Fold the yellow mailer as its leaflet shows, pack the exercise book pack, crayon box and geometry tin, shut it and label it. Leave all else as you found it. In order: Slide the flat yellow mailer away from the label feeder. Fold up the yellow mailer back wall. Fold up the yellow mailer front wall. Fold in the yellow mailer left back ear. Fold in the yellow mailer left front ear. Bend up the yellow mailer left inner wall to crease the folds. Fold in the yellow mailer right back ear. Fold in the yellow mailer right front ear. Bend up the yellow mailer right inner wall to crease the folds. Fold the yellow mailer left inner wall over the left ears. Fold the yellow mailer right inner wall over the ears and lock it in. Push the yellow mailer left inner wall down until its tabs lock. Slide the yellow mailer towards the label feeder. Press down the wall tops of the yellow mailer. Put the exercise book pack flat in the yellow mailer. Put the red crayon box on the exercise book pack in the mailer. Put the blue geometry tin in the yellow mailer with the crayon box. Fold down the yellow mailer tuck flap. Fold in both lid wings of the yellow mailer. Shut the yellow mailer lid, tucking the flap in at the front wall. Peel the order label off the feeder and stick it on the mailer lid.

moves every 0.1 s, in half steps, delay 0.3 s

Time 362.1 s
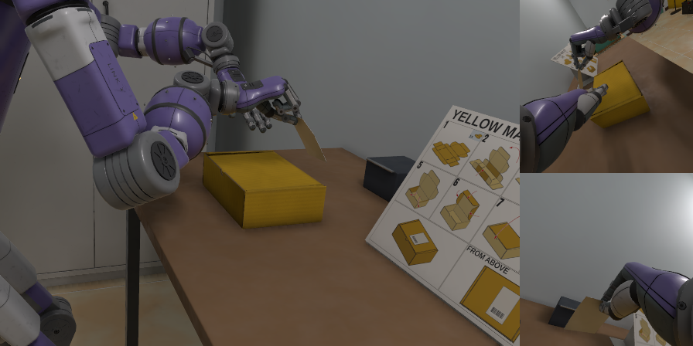C518 R521554520572563528566425501000t515541623i518551625m506545563r490543556e462559433 L491572566502600498443502582030t555396574i527356597m505347602r482355597e406529595

hold
R500502500
hold
hold
hold
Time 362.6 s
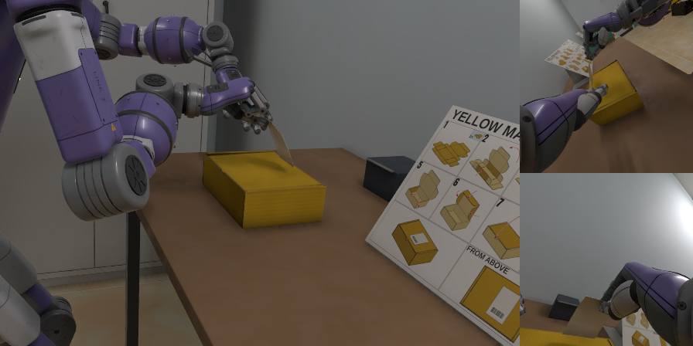C518 R509555515574562527565424494000t516541623i518551625m506545563r490543556e453563429 L490573568500600500446500584030t555396574i527356597m505347602r482355597e406529596

R498500501 L499500498
hold
hold
hold
R505516497500496500500
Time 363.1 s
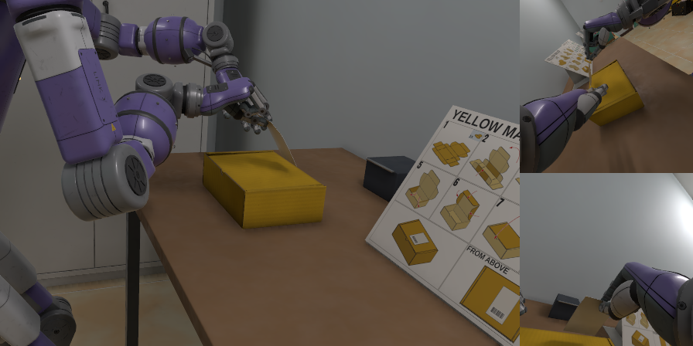C518 R508555515574562527565424494000t516541623i518551625m506545563r490543556e453563429 L490573568500600500446500584030t555396574i527356597m505347602r482355597e406529596

R507532496500492500500
R501540493500492500500
R487538493 L503502489499500503500
R477540489 L522506437497498511500
R471544488 L544510379494496519500
